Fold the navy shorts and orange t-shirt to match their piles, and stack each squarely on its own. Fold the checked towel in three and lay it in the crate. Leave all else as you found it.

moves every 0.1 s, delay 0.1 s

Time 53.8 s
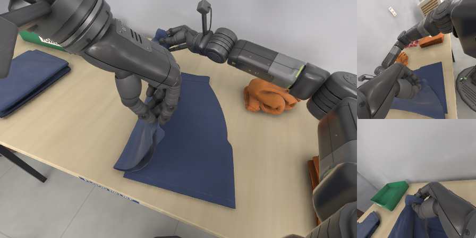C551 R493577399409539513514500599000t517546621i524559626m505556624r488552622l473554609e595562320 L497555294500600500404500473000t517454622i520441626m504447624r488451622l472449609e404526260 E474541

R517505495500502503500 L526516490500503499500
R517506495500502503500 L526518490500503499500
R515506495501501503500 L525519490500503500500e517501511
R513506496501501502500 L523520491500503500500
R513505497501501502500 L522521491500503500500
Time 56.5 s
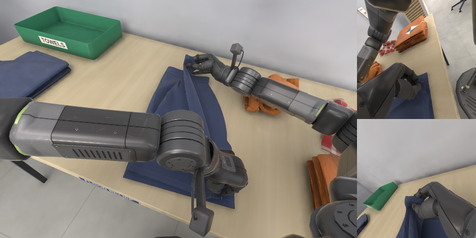C551 R517595394407531519520500598000t517546621i524559626m504556624r488552622l473554609e610574305 L533605285500600500400500491000t517454622i522442626m504448624r488450622l472448609e431551280 E474541

L503498496t498517503i500495499m500489502r500488500l500491500
L503498496t499510502i500496500r500490500
L502498498t500510500i500492500m500491500r500491500l500492500
L502498499t500510500i500489501m500490500r500490500l500490500
L501498499i500491500r500492500l500490500
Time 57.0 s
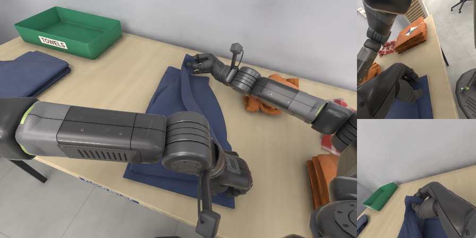C551 R517595395407531519520500598000t517546621i524559626m504556624r488552622l473554609e610574305 L535604284500600500400500491019t515470625i521437625m504436625r488435622l472436609e433551280 E474541

Li500494500l501493500
hold
hold
Ll500499500
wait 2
L499489498t500502500i500498500m500498500r500498500l500498500
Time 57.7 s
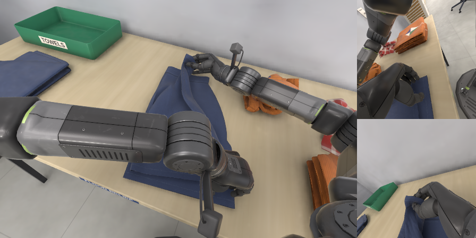C551 R517595395407531519520500598000t517546621i524559626m504556624r488552622l473554609e610574305 L535604284500600500400500491036t515479625i521428625m504428625r488427622l473425609e433551280 E474541

L498478498
L494465500500498500500t500505500i500495500m500495500r500495500l500495500
L489459502500497500500t501502500i500498500m500498500r500498500l500498500e491472495
L479459506500495500500t501505500i500495500m500495500r500495500l500495500e482461489
L470465511500493500500t500502500i500499500m500499500r500498500l500499500e474461484
